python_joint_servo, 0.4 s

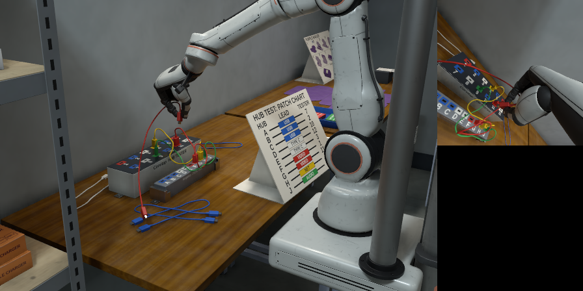R joints 4 5 115 -59 25 25, 665 -123 1116, 10 -43 -90, 99 0 11, 0, tips 17 48 176, 25 74 176, 9 64 89, -14 61 79, -31 59 72. Torso joints 573. Base. Camera -224 1035 1560, 50 -79 -36, -84 -54 1
arm.servo_j([0.075, 0.084, 2.000, -1.026, 0.432, 0.435])
arm.gripper.move(0.000)
arm.move_thumb(0.017, 0.048, 0.176)
arm.move_index(0.025, 0.074, 0.176)
arm.move_middle(0.009, 0.064, 0.089)
arm.move_ring(-0.014, 0.061, 0.079)
arm.move_little(-0.031, 0.059, 0.072)
torso.move(0.573)
base.move(0.000, 0.000, 0.000)

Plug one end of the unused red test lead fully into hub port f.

arm.servo_j([0.018, 0.221, 2.066, -1.678, 0.605, 1.087])
arm.move_thumb(0.023, 0.066, 0.171)
arm.move_index(0.026, 0.063, 0.172)
arm.move_little(-0.030, 0.059, 0.072)
